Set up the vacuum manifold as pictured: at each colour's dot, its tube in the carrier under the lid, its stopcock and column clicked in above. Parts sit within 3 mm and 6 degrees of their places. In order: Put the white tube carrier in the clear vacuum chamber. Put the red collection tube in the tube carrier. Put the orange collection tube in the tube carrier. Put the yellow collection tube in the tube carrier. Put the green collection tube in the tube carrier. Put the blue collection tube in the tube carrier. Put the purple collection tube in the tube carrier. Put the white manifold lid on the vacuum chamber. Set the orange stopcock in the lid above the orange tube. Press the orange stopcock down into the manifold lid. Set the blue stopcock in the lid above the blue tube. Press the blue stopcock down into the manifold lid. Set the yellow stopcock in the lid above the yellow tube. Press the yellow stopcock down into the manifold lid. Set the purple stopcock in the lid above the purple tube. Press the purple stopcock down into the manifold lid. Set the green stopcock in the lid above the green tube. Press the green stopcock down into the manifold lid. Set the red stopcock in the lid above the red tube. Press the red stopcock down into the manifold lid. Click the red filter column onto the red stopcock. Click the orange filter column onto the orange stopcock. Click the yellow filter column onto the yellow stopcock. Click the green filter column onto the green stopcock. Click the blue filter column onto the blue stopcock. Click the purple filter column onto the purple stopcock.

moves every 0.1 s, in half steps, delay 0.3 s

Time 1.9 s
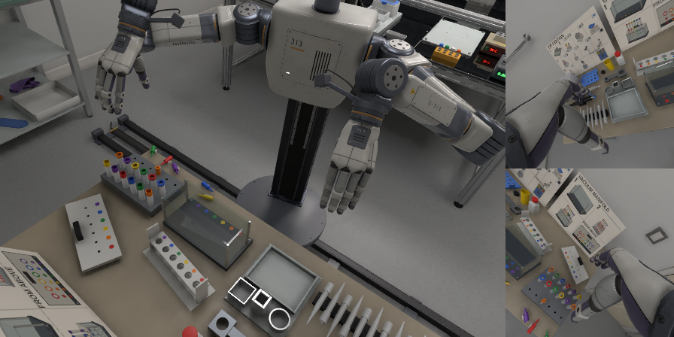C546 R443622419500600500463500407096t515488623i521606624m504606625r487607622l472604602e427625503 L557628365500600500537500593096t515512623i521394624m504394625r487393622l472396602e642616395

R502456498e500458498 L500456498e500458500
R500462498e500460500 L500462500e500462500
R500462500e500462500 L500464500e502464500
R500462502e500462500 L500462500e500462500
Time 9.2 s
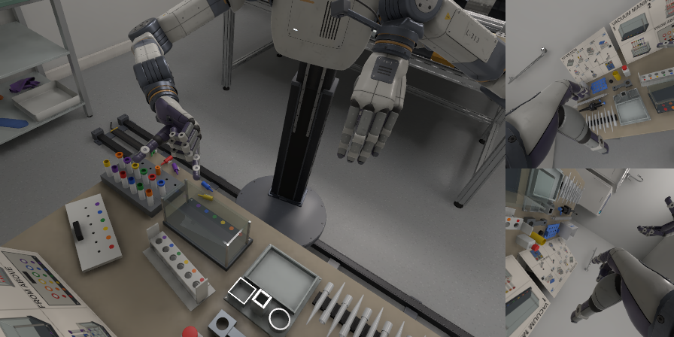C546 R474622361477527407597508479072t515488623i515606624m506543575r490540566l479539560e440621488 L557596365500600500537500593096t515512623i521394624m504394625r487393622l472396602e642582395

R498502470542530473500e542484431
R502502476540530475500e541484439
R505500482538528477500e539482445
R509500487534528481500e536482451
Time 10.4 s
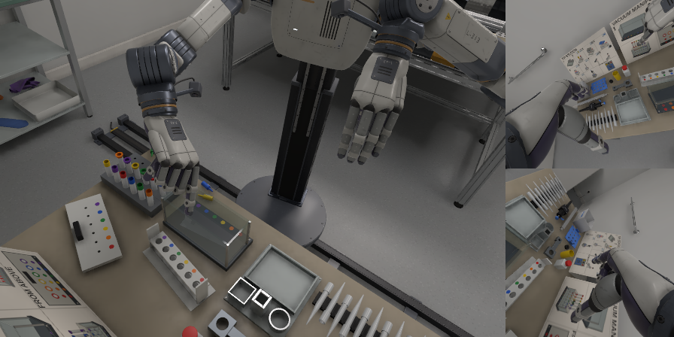C546 R477626350473591468574498433072t515488623i515606624m506543575r490540566l479539560e462613454 L557596365500600500537500593096t515512623i521394624m504394625r487393622l472396602e642582395

R502500500
hold
hold
hold
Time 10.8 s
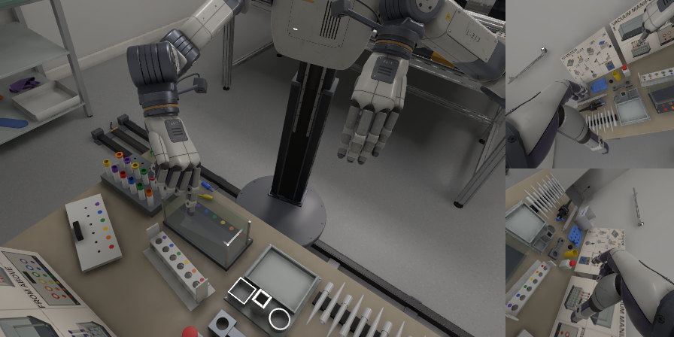C546 R478626350475594475570500429072t515488623i515606624m506543575r490540566l479539560e465612452 L557596365500600500537500593096t515512623i521394624m504394625r487393622l472396602e642582395

R500526500t500509502i500491502
R500556498t500512501i500489501
R500588500t500507501i500492501
R500602498t500504500i500496500
R500614500t500504501i500495501l500500499
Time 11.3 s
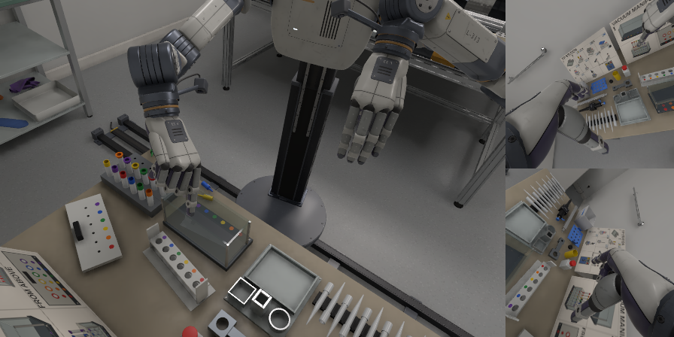C546 R478627351475593475570500429069t515490624i515603625m506543575r490540566l479539560e465613452 L557596365500600500537500593096t515512623i521394624m504394625r487393622l472396602e642582395

R500612500498500502500t500519501i500480501m500500497r500500498l500500498
R500614500t500505501i500494501m500500499r499500500l500500499
R500614500t501519499i501481499m500500498r500500498l500500498
R498612500t500491499i500511499m500500502r500500501l500500501
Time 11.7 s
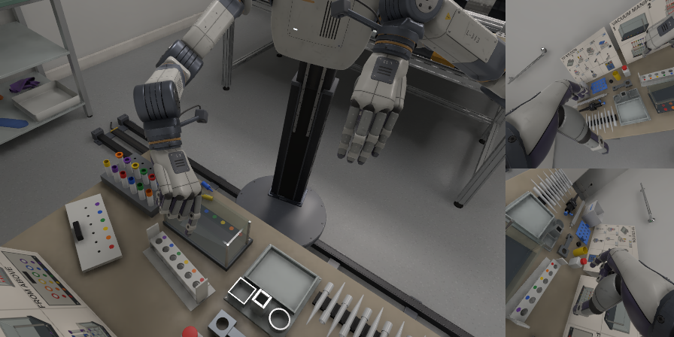C546 R478646350475594475570500429054t515499625i516593626m506543575r490540566l479539560e467621456 L557596365500600500537500593096t515512623i521394624m504394625r487393622l472396602e642582395

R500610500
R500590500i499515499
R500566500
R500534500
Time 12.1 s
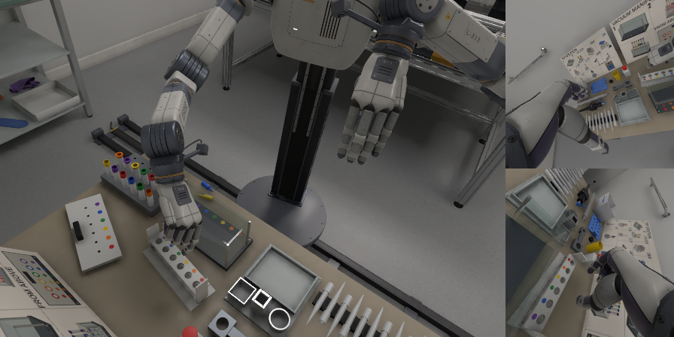C546 R478669350474593475570500429032t516514626i516578626m506543573r490540564l479539558e471629459 L557596365500600500537500593096t515512623i521394624m504394625r487393622l472396602e642582395

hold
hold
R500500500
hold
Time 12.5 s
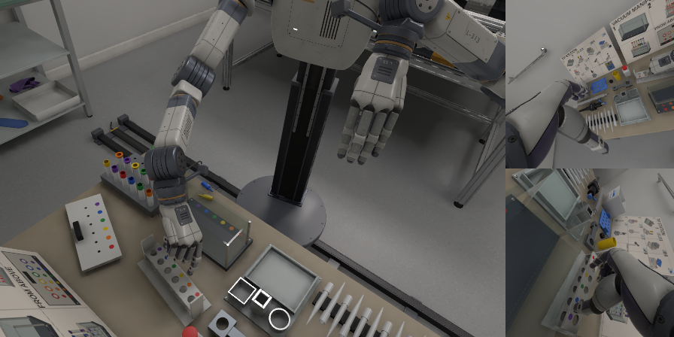C546 R478684350474593475570500429052t515501625i515592625m506543575r490540566l479539560e475632459 L557596365500600500537500593096t515512623i521394624m504394625r487393622l472396602e642582395

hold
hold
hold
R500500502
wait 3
